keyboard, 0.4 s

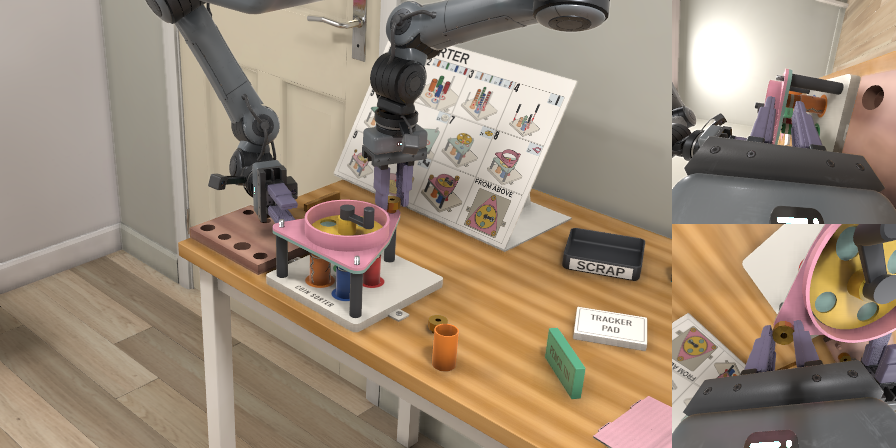R 104 655 1423, 0 100 0, -92 0 -38, 28. L -70 685 1423, 36 0 -93, 0 100 0, 26. Base. Camera 770, 1 44 90, 100 -2 0

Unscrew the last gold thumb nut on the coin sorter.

R> q48 x28
